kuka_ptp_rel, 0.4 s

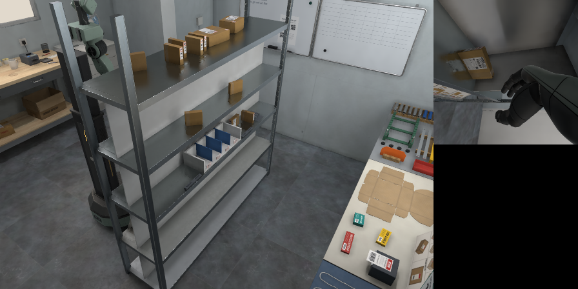R joints 69 14 83 -63 -92 32, 51 -508 152, -68 23 -70, -47 -87 17, 47, tips 20 23 149, 31 89 150, 8 89 150, -13 49 80. Torso joints 827. Base. Camera -1267 -1926 1440, 68 45 -58, 56 -83 1

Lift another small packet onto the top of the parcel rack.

PTP_REL {A1 2.19, A2 10.87, A3 -21.56, A4 -1.73, A5 6.64, A6 11.34}
GRIP(47.1)
